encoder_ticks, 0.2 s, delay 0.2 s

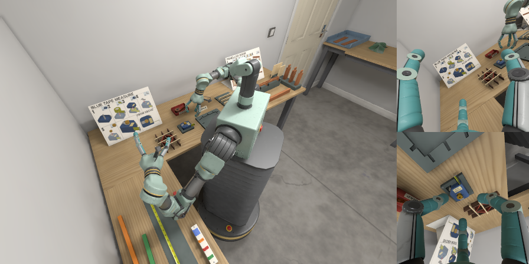R joints 77 58 -77 133 -128 92 138, 406 -184 150, 19 28 -94, -1 96 29, 61, tips 0 -38 147, 33 19 146, -33 19 146. L joints 21 32 58 135 -111 122 -137, 340 320 373, 66 -75 -7, -75 -66 3, 142, tips 0 82 147, 71 -41 147, -71 -41 147. Torso joints 425. Base. Camera -97 662 979, 33 -60 -73, -89 -45 -3
2918,2704,1176,3564,595,3099,3623,61,0,-38,147,33,19,146,-33,19,146,2283,2414,2707,3583,785,3436,493,142,0,82,147,71,-41,147,-71,-41,147,425,0,0,2048

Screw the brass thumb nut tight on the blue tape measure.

done
